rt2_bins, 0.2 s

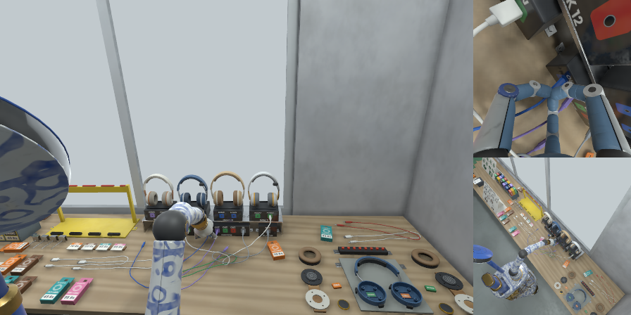R 697 0 33, 60 -4 -80, 36 -88 31, 0, tips 0 -9 133, 5 3 129, -8 6 133. Base. Camera -312 -239 784, 94 8 -33, 7 -100 -4

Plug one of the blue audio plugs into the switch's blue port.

0 124 128 128 128 128 128 241 128 128 128 128 128 128 128 128 128 128 128 128
